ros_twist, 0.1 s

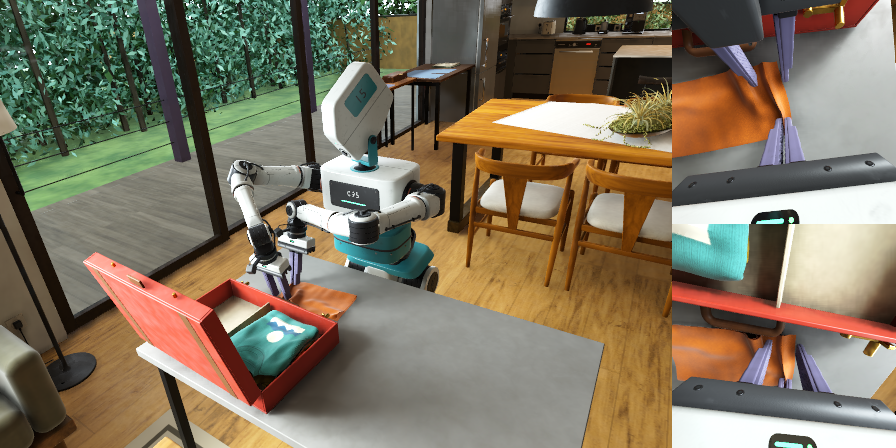R 446 -106 796, -21 0 -98, 3 -100 -1, 44. L 355 -123 796, 21 0 -98, 4 -100 1, 4. Base. Camera 1317 820 1672, -71 -55 -45, -58 81 -7

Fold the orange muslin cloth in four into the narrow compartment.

right_twist: {linear: {x: 0.001, y: 0.001, z: -0.005}, angular: {x: 0.06, y: 0.02, z: -0.03}}
right_gripper: {position: 0.044}
left_twist: {linear: {x: 0.000, y: 0.000, z: 0.000}, angular: {x: 0.00, y: 0.00, z: 0.00}}
left_gripper: {position: 0.006}
cmd_vel: {linear: {x: 0.000, y: 0.000}, angular: {z: 0.00}}
